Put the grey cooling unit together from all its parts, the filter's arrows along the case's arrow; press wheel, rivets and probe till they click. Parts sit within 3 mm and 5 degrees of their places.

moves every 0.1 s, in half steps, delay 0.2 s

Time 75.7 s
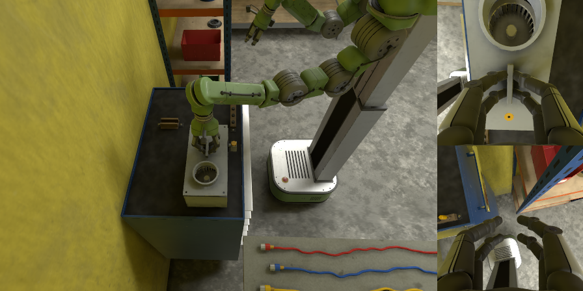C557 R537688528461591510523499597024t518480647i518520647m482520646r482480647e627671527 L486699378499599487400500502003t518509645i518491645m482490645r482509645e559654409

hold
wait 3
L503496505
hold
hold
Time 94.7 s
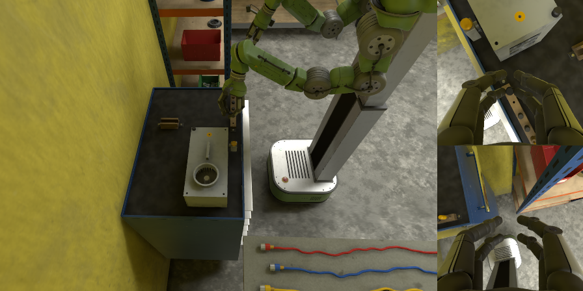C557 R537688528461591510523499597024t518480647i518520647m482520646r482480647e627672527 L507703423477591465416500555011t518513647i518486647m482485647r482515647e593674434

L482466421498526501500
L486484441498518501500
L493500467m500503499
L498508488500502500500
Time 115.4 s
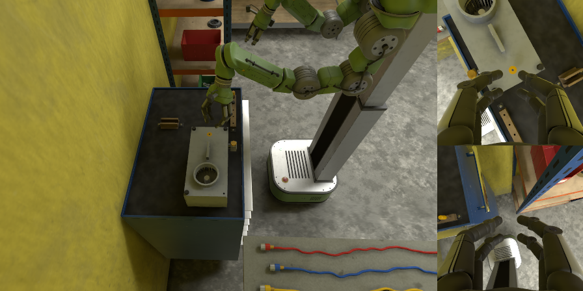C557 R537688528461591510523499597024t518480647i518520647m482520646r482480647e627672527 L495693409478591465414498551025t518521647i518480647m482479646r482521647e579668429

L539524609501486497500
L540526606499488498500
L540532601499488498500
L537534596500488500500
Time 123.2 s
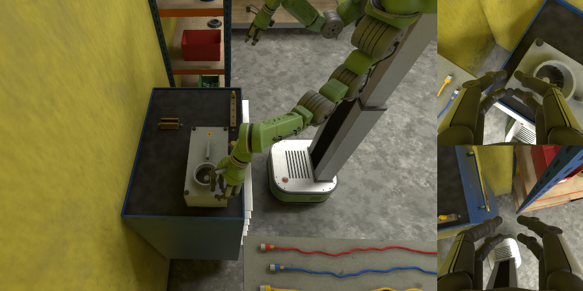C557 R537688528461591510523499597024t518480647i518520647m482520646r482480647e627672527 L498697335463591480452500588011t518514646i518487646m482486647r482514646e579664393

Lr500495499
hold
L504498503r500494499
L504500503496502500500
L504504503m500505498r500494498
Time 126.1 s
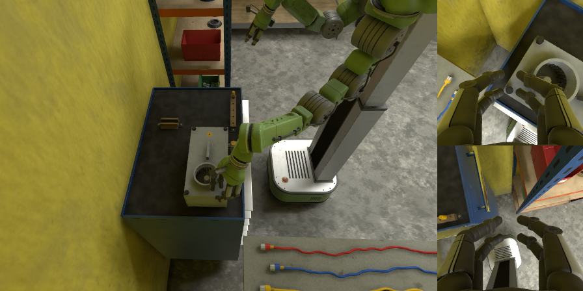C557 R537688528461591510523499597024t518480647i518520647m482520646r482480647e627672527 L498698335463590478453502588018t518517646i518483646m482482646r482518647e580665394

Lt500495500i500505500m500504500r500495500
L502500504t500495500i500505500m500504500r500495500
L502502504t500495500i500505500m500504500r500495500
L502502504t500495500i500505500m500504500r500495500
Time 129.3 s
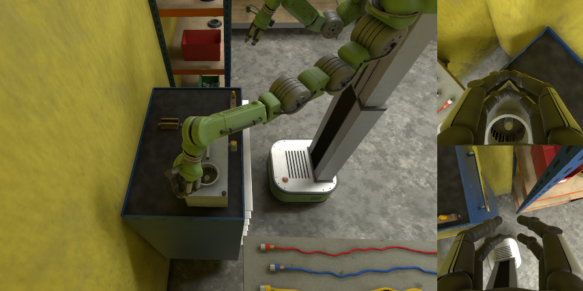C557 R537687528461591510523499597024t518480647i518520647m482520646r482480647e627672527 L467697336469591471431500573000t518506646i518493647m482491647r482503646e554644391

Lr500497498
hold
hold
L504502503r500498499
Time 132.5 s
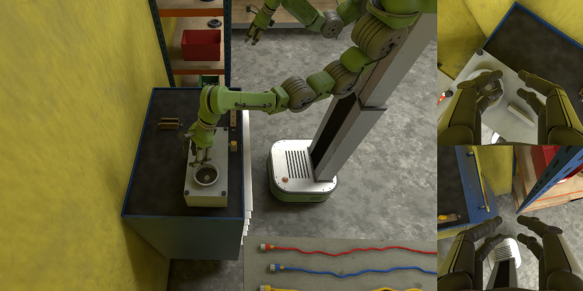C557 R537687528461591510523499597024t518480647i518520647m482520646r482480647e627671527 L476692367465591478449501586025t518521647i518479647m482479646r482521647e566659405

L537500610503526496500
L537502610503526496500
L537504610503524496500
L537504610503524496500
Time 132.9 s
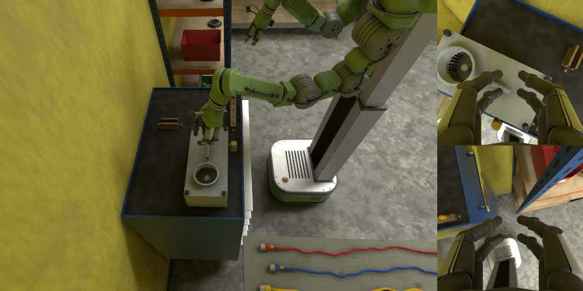C557 R537687528461591510523499597024t518480647i518520647m482520646r482480647e627671527 L483692389463592486465501594025t518521647i518479647m482479646r482521647e574666415

L537506610502526499500
L537506610502526499500
L539508609502526499500
L538508607502524499500
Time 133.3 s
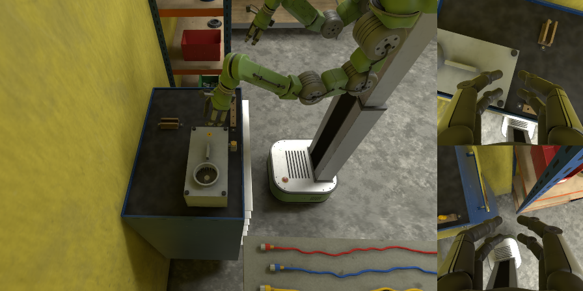C557 R537688528461591510523499597024t518480647i518520647m482520646r482480647e627672527 L491693411462592493482500598025t518521647i518479647m482479646r482521647e583670423

L538510607503524501500
L536510608503526501500
L535512606501526502500
L537516605501524502500
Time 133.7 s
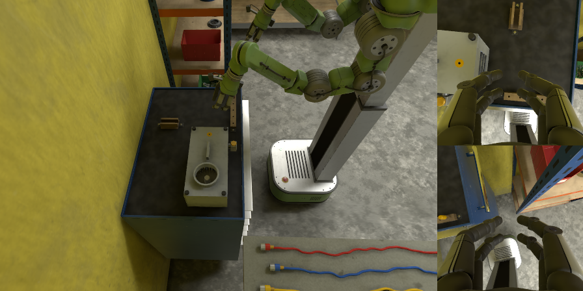C557 R537688528461591510523499597024t518480647i518520647m482520646r482480647e627672527 L499695434461592500499500600025t518521647i518479647m482479646r482521647e590673429

L537520601502524504500
L535522597502524504500
L531524586502520504500
L528528576501516502500
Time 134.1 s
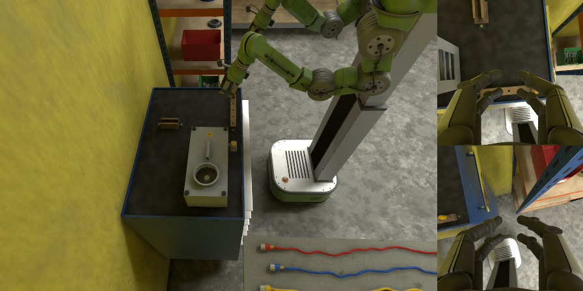C557 R537688528461591510523499597024t518480647i518520647m482520646r482480647e627672527 L506699455459591507517500599025t518521647i518479647m482479646r482521647e597676434

L521532559501512502500
L514536542501508502500
R502500499 L511536524503504501500
L507530512
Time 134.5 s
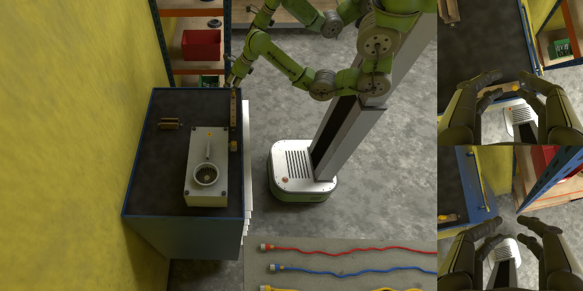C557 R537688528461591510523499597024t518480647i518520647m482520646r482480647e627672527 L511705470459590511527500596025t518521647i518479647m482479646r482521647e601680437

L504518503
L502508499
hold
hold
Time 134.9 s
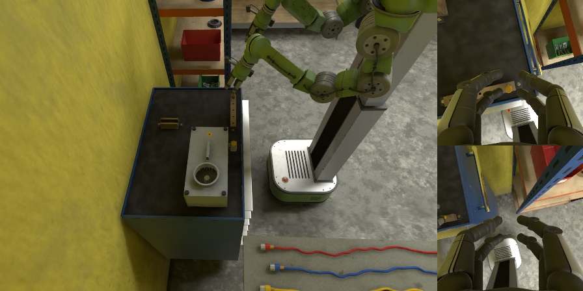C557 R537688528461591510523499597024t518480647i518520647m482520646r482480647e627672527 L511710472459590513528499596025t518521647i518479647m482479646r482521647e603683437

hold
hold
hold
L503500496
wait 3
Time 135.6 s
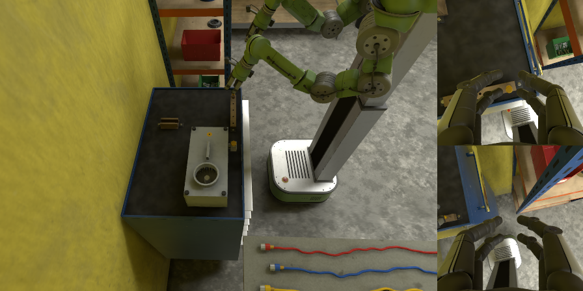C557 R537688528461591510523499597024t518480647i518520647m482520646r482480647e627672527 L511711472459590513528499596025t518521647i518479647m482479646r482521647e603683436

L502506499
L501514497497502499500
L501522497
L500524500
L502522499
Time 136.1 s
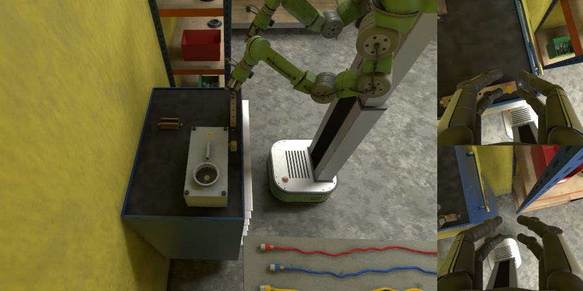C557 R537688528461591510523499597024t518480647i518520647m482520646r482480647e627672527 L511712472459590512528500596025t518521647i518479647m482479646r482521647e603683436

L502516499
hold
hold
hold
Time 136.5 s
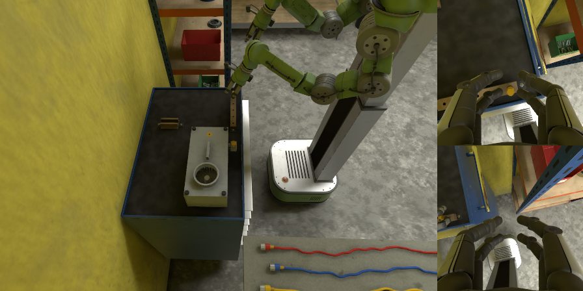C557 R537688528461591510523499597024t518480647i518520647m482520646r482480647e627672527 L511717472460591512529500596025t518521647i518479647m482479646r482521647e604685436

Lt500495500i500505500m500504500r500495500
hold
Lt500495500i500505500m500504500r500495500
Lt500496500i500504500m500504500r500496500
Lt500497499i500504499m500503499r500496499
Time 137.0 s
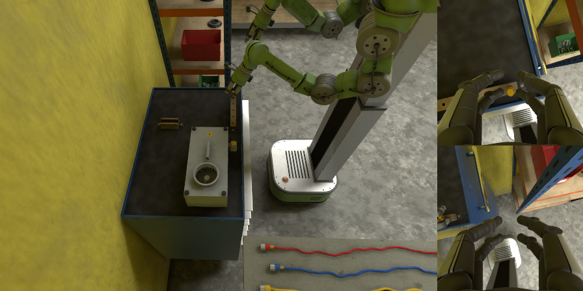C557 R537688528461591510523499597024t518480647i518520647m482520646r482480647e627672527 L511717472459591512529500596018t518517647i518483647m482482646r482518647e604685436

Lt500494498i500509497m500508497r500491497
L503492501t500499500i500501500m500501500r500499500
L503480501t500498500i500504499m500505499r500495499
L502466499t500503501i500497501m500501501r500500501
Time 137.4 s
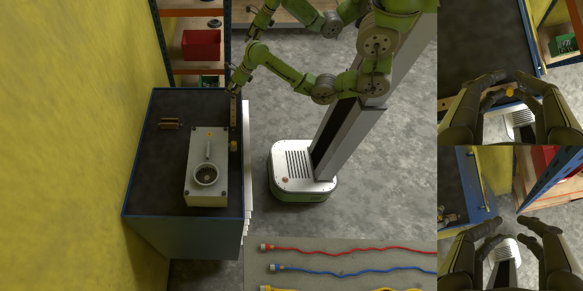C557 R537688528461591510523499597024t518480647i518520647m482520646r482480647e627672527 L511717472459591512529500596008t518512646i518488646m482485646r482514646e604685436

L501456497i500497501m500502501
L497452486500498500500
L490448465500496500500
L481450440500494500500m500502499r500498499
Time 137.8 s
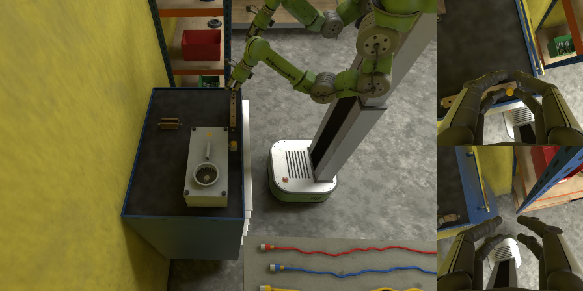C557 R537688528461591510523499597024t518480647i518520647m482520646r482480647e627672527 L511711472459591512529500596008t518513646i518488646m482485647r482514647e603683436

L470452416500490500500m500502499
L464458401500488500500
L463464395500488500500m500503499r500497499
L464468392500488500500
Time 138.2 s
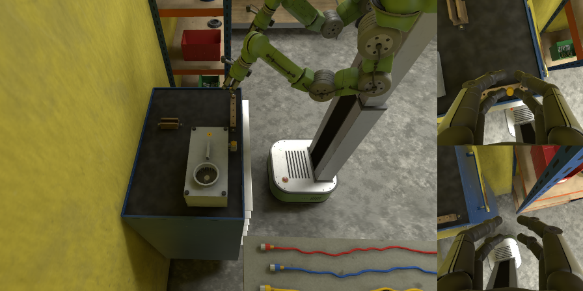C557 R537688528461591510523499597024t518480647i518520647m482520646r482480647e627672527 L507701461459591510525500597011t518514646i518487647m482486647r482514647e599679435

L464470392498488501500r500497498
L464472392498488501500
L462474393498488501500
L461476391498488501500r500497499
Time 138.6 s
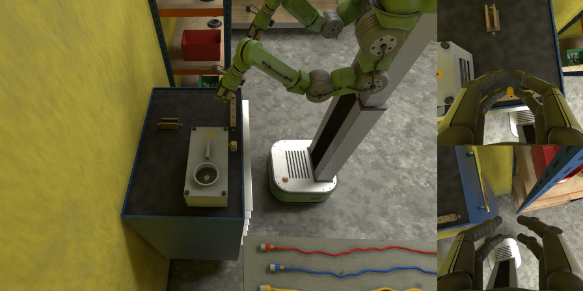C557 R537688528461591510523499597024t518480647i518520647m482520646r482480647e627672527 L499694438458591507516500599011t518514646i518487647m482486647r482514647e593675430

L463476390498488501500m500503498
L466482396500488500500
L467488406500490500500r500496499
L477498428498492501500m500503499
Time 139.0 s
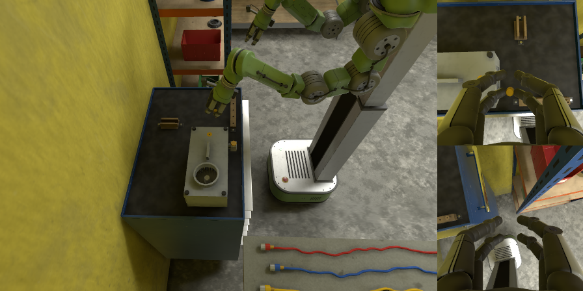C557 R537688528461591510523499597024t518480647i518520647m482520646r482480647e627672527 L490690416458591504508500600011t518514646i518487647m482486647r482514646e584670423

L486506458
L497510481m500504499
hold
hold
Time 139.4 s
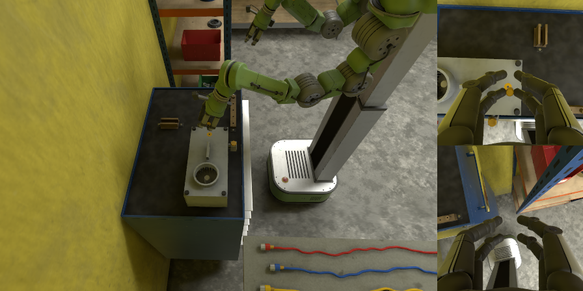C557 R537688528461591510523499597024t518480647i518520647m482520646r482480647e627672527 L484689401458591501503500600011t518514646i518487647m482486646r482514646e578666417

Lm500504499r500496499
hold
Lr500495499
hold
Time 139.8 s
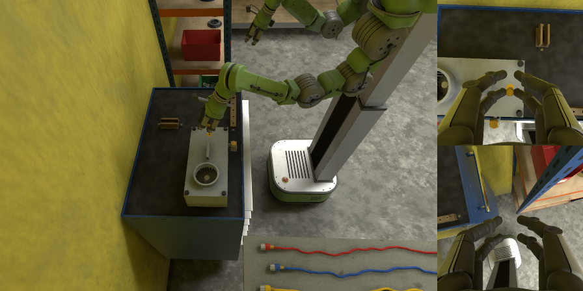C557 R537688528461591510523499597024t518480647i518520647m482520646r482480647e627672527 L484690400458591501503500600011t518514646i518487647m482486646r482514647e578667417

Lr500495499
Lm500505499
L504498503
hold
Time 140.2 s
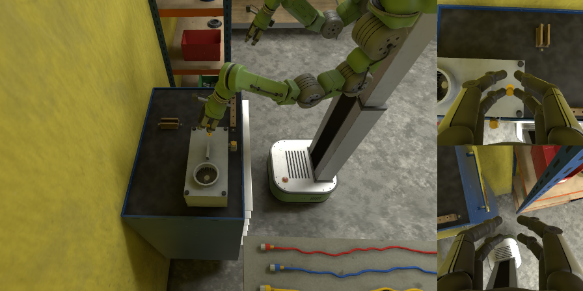C557 R537688528461591510523499597024t518480647i518520647m482520646r482480647e627672527 L484690400458591501503500600011t518514646i518487647m482486647r482514647e578667417

hold
hold
L502500504497500499500
L505502504495500498500r500495498
L505506504495500498500
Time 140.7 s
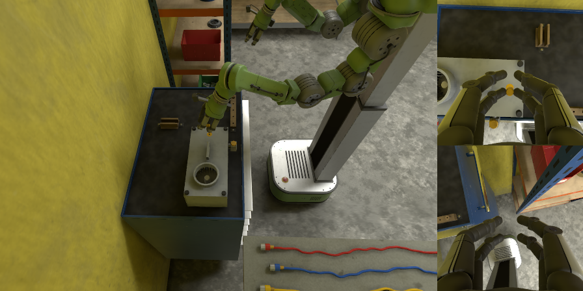C557 R537688528461591510523499597024t518480647i518520647m482520646r482480647e627672527 L484690400458591501503500600011t518514646i518487647m482486647r482514647e578667417

L504510503496500500500
L503512501m500506498
L503514501
L503518501
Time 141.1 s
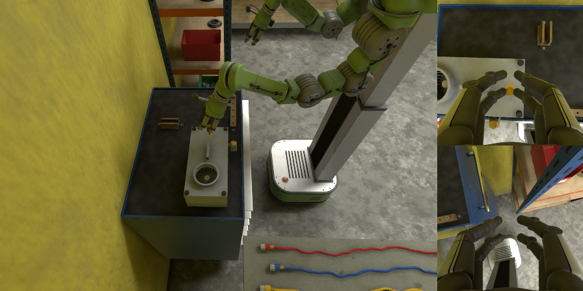C557 R537688528461591510523499597024t518480647i518520647m482520646r482480647e627672527 L484692401458591498503504600011t518514646i518487647m482486647r482513647e579668418

L503526501
L502526499m500506498
L502526499
L500520500m500502499r500498499
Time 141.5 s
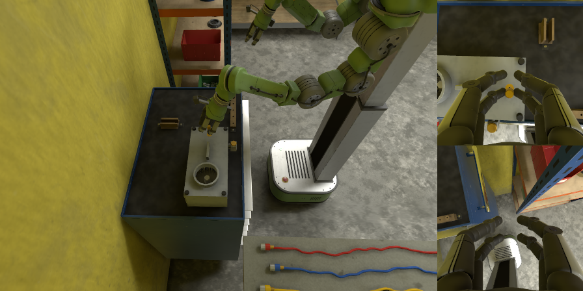C557 R537688528461591510523499597024t518480647i518520647m482520646r482480647e627672527 L485696401458591498503504600011t518514646i518487647m482487647r482513647e579669418

L503516501m500497500r500502500
Lm500496501r500503501
hold
L503498501r500502501
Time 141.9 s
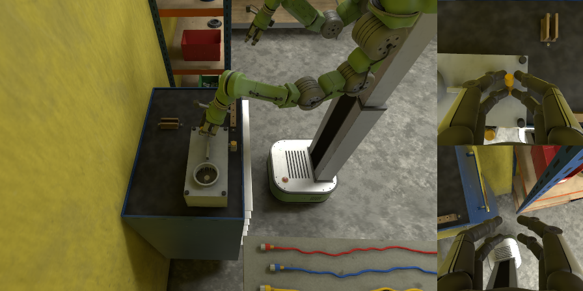C557 R537688528461591510523499597024t518480647i518520647m482520646r482480647e627672527 L484700400458591498503504600011t518514646i518487647m482490645r482511645e580672418

hold
hold
L504498500
L507496501
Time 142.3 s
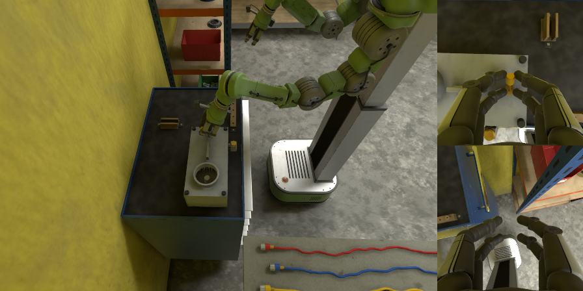C557 R537688528461591510523499597024t518480647i518520647m482520646r482480647e627672527 L485700400458591498503504600011t518514646i518487647m482487646r482513646e581672418

L512494500
L513492500
L513494500
L513496500
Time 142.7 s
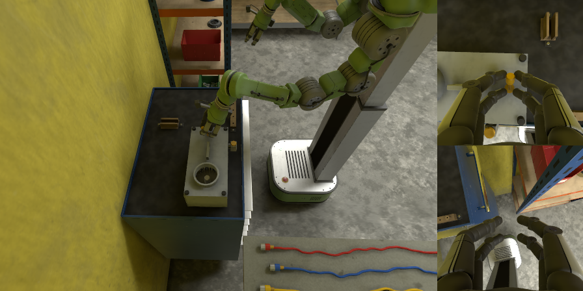C557 R537688528461591510523499597024t518480647i518520647m482520646r482480647e627672527 L486700400458591498503504600011t518514646i518487647m482487646r482513646e581672418

L513496500
L513496500
L513498500
L512498500
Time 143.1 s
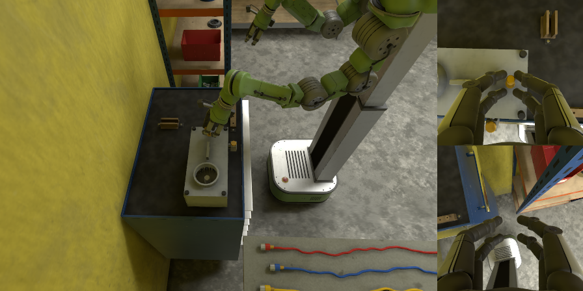C557 R537688528461591510523499597024t518480647i518520647m482520646r482480647e627672527 L488699400458591498503504600011t518514646i518487647m482487646r482513646e583673418

hold
L507498501
hold
hold
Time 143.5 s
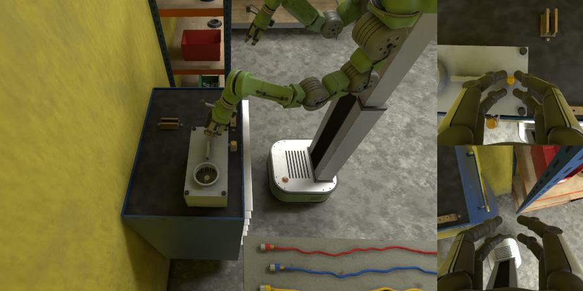C557 R537688528461591510523499597024t518480647i518520647m482520646r482480647e627672527 L490699400458591498503504600011t518514646i518487647m482487646r482513646e585673419

L503498501
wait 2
L502490499505500502500t500495500i500505500m500504500r500495500
L500480500508500502500
L491476500t500495500i500505500m500504500r500495500
L485480501502500499500t500495500i500505500m500505500r500495500
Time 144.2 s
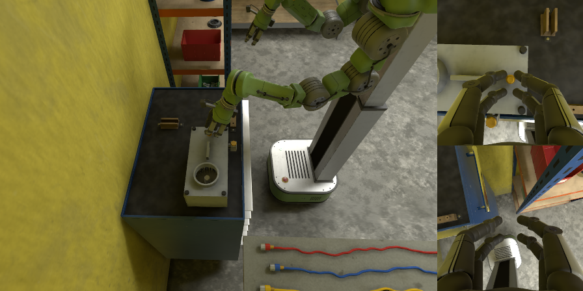C557 R537688528461591510523499597024t518480647i518520647m482520646r482480647e627672527 L490698400458591499503503600009t518513646i518487647m482488646r482512647e585673418

L480486502t500495500i500505500r500495500
L480494502t500498500i500502500m500502500r500499500
L485498501t500489494i500518491m500516492r500483491
L492500502t500493497i500511495m500510496r500490495
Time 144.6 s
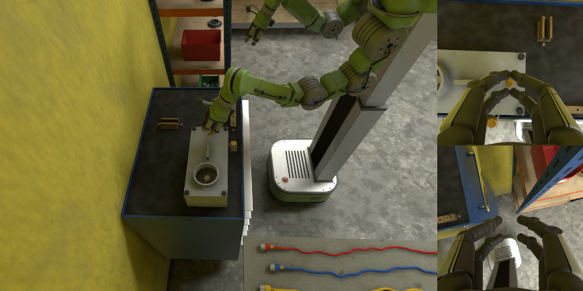C557 R537688528461591510523499597024t518480647i518520647m482520646r482480647e627672527 L487694400458591501503500600000t518506647i518493647m482492647r482507647e581670417

L498498501t500496499i500507498m500505498r500494498
Li500506498m500505498
Lt500497498m500505498r500495498
Li500506497
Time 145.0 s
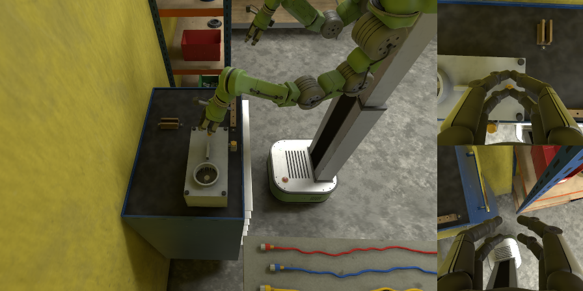C557 R537688528461591510523499597024t518480647i518520647m482520646r482480647e627672527 L484695400458591501503500600000t518506647i518494647m482493646r482505646e579669417

hold
hold
L500504500
L500510500
L503524501e506506503
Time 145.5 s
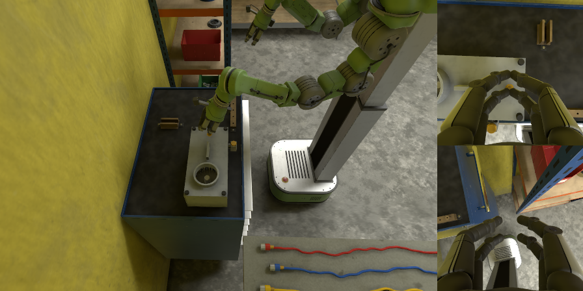C557 R537688528461591510523499597024t518480647i518520647m482520646r482480647e627672527 L484695400458591501503500600000t518506646i518494647m482493647r482506647e579669417

L503536501i500505498m500504498e511510503
L505550502
L503566501t500497498r500496498
L503566501r500496499
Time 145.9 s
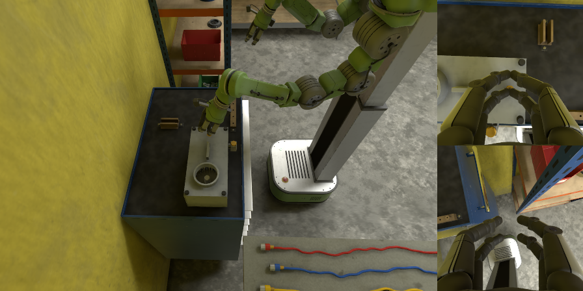C557 R537687528460591510523499597024t518480647i518520647m482520646r482480647e627671527 L484696400456590501503501600000t518506646i518494647m482493646r482505646e580670417

L504566498i500504498
hold
Lt500497499
L504560498t500498499
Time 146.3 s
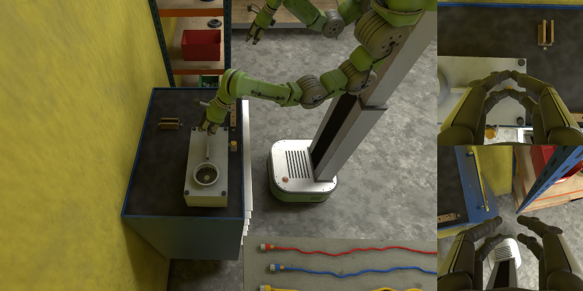C557 R538687529460591510523500597024t518480647i518520647m482520646r482480647e627671527 L484697400455589500503502600000t518507646i518494647m482492644r482505644e580670417

L504534498t500502499i500499499m500501501r500501501
L504506498t500510500i500490500m500493502r500510502
L504486498504498498500t500515500i500484500m500487502r500516502
L507468496m500485503r500518503
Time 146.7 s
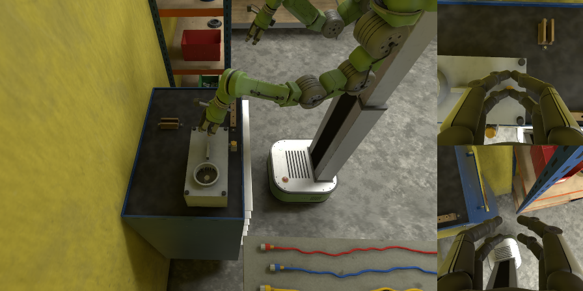C557 R538688529460591510523500597024t518480647i518520647m482520646r482480647e627672527 L484697400457590500503501600000t518508646i518493646m482492645r482505644e580670417

L520452491501492502500m500490501r500511501
L537448484500486500500t500501500m500496500r500504500
L554448470499478498500i500499500
L566454457501474497500m500501500r500499500
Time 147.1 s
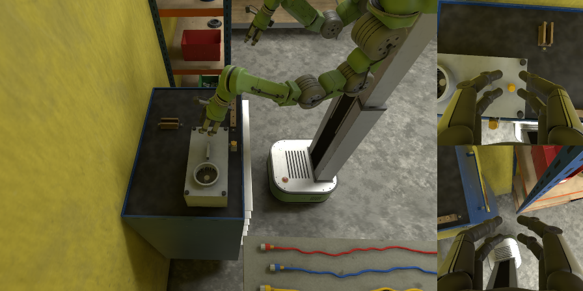C557 R537688528461591510523499597024t518480647i518520647m482520646r482480647e627671527 L486691398458591500499500600027t518522646i518479646m482479647r482522647e580668417

L574460448501470497500i500501500
L579464445501468497500
L583466443499468498500t500499500r500499500
L586468441499468498500t500499501
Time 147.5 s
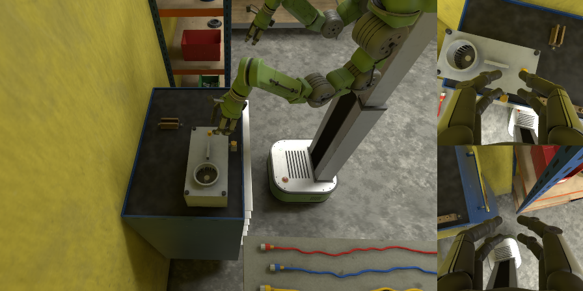C557 R537688528461591510523499597024t518480647i518520647m482520646r482480647e627671527 L500682389459591492480500598027t518522646i518479646m482479647r482521646e586666416

L587470443500468500500e538502498
Re497500499 L586472444498468501500e531508494
L577476449498470501500
L566480455498476501500
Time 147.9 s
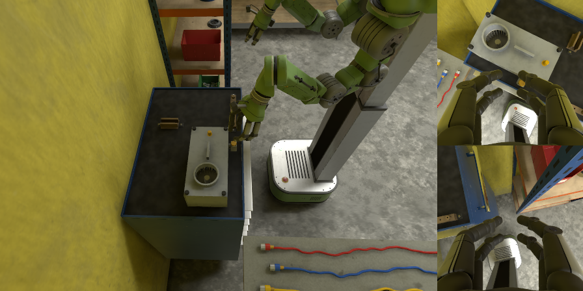C557 R537688528461591510523499597024t518480647i518520647m482520646r482480647e627672527 L517675377461591483459499591026t518521647i518479646m482479647r482521646e595665415

L551488468499484498500
L534494479
hold
L505500497500500500500
